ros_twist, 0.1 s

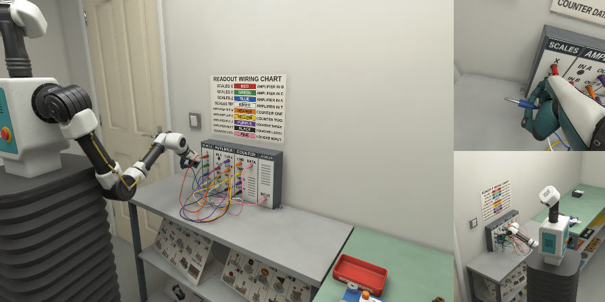R 542 -237 139, 17 36 -92, 91 -42 0, 2, tips 18 34 106, 18 58 107, 6 45 63, -10 42 57, -22 42 51. Base. Camera -533 -979 595, 86 42 -28, 43 -90 -2

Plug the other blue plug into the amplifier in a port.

twist: {linear: {x: -0.077, y: -0.066, z: 0.210}, angular: {x: -0.14, y: -0.01, z: -0.67}}
gripper: {position: 0.000}
thumb: {thumb_x: 0.000, thumb_y: 0.000, thumb_z: 0.000}
index: {index_x: 0.000, index_y: 0.000, index_z: 0.000}
middle: {middle_x: 0.000, middle_y: 0.000, middle_z: 0.000}
ring: {ring_x: 0.000, ring_y: 0.000, ring_z: 0.000}
little: {little_x: 0.000, little_y: 0.000, little_z: 0.000}
cmd_vel: {linear: {x: 0.000, y: 0.000}, angular: {z: 0.00}}
